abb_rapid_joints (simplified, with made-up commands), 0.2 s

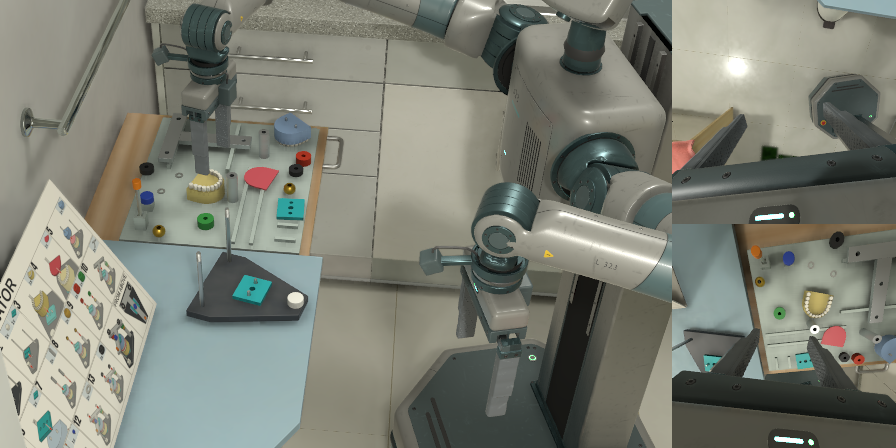R joints 103 33 -93 91 -79 93 -91, 646 -177 150, 0 1 -100, -51 -86 -1, 80. L joints 18 114 1 123 120 -93 30, 355 487 254, 0 0 -100, 0 -100 0, 128. Torso joints 607. Base. Camera 757 1380 1319, -16 -74 -65, -98 19 3
T_ROB_R: MoveAbsJ [102.5,33.4,-92.8,91.4,-79.4,93.1,-91.2], v10, fine, tool0;
T_ROB_R: g_MoveTo 79.7;
T_ROB_L: MoveAbsJ [17.9,113.8,1.1,123.1,120.0,-93.4,30.4], v10, fine, tool0;
T_ROB_L: g_MoveTo 128.0;
Set_torso [607.1];
Set_base [0.0,0.0,0.0];

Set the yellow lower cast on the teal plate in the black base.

T_ROB_R: MoveAbsJ [100.3,38.6,-95.1,90.6,-82.1,91.3,-96.7], v300, fine, tool0;
T_ROB_L: MoveAbsJ [17.8,113.8,1.1,123.0,120.0,-93.5,30.4], v10, fine, tool0;
Set_base [-0.1,0.1,0.0];
